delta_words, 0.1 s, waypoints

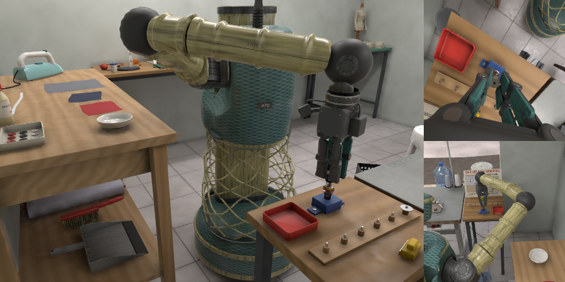R 258 323 618, 0 100 0, 73 0 68, 18. Base. Camera 420, 0 38 93, 100 1 0

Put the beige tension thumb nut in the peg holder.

R right 1 up 3 tipaway 0 close 8 B501500500
